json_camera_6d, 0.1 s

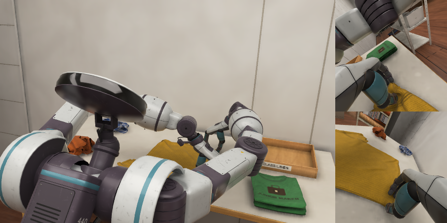R 245 201 1619, -2 96 29, -87 -16 47, 25, tips 21 35 153, 30 81 154, 6 81 154. L 180 294 1309, -3 96 29, -94 -12 30, 36, tips 22 -30 153, 30 -86 154, 6 -86 154. Base. Camera 1487, 3 -95 -30
{"right": {"position": [0.245, 0.201, 1.619], "rotation": [-0.498, 0.243, -0.833, -0.867, -0.164, 0.470], "gripper": 0.025, "thumb": [0.021, 0.035, 0.153], "index": [0.030, 0.081, 0.154], "middle": [0.006, 0.081, 0.154]}, "left": {"position": [0.180, 0.294, 1.309], "rotation": [-0.326, 0.268, -0.906, -0.945, -0.121, 0.304], "gripper": 0.036, "thumb": [0.022, -0.030, 0.153], "index": [0.030, -0.086, 0.154], "middle": [0.006, -0.086, 0.154]}, "base": [0.000, 0.000, 0.000]}

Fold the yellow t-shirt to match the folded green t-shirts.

{"right": {"position": [0.246, 0.205, 1.620], "rotation": [-0.498, 0.244, -0.832, -0.867, -0.162, 0.472], "gripper": 0.025, "thumb": [0.021, 0.035, 0.153], "index": [0.030, 0.081, 0.155], "middle": [0.006, 0.082, 0.154]}, "left": {"position": [0.179, 0.299, 1.311], "rotation": [-0.326, 0.269, -0.906, -0.945, -0.120, 0.305], "gripper": 0.036, "thumb": [0.022, -0.029, 0.153], "index": [0.030, -0.087, 0.155], "middle": [0.006, -0.086, 0.155]}, "base": [0.000, 0.000, 0.000]}
